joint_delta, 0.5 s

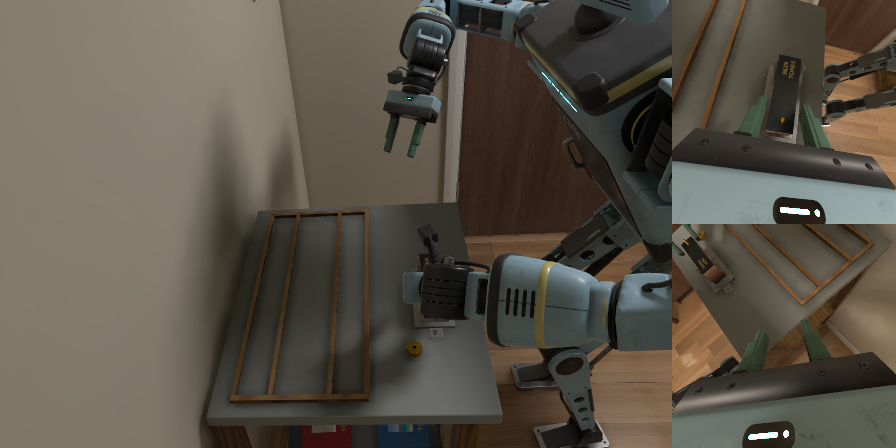R joints 123 54 -93 132 -109 51 31, 460 -96 128, 37 54 -75, 82 -58 -2, 46. L joints 126 71 -110 105 -43 59 -84, 456 265 68, -8 -73 -68, -99 13 -3, 46. Torso joints 358. Base. Camera 607 932 754, 1 -78 -62, -99 6 -9

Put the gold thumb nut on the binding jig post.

L526538512522484487572500
